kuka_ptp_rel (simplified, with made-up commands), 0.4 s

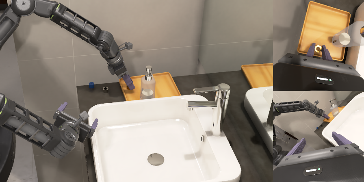R joints 7 1 -13 130 58 65 74, 430 -105 193, 27 89 -36, 82 -41 -39, 110. L joints 9 35 11 91 133 -35 32, 673 234 40, 43 2 -90, 6 -100 0, 28. Torso joints 529. Camera 383 -1317 1247, 16 77 -62, 98 -18 2

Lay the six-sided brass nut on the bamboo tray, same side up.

L: PTP_REL {A1 -0.24, A2 1.15, A3 -0.71, A4 0.19, A5 -1.03, A6 1.28, A7 1.16}
L: GRIP(0.0)
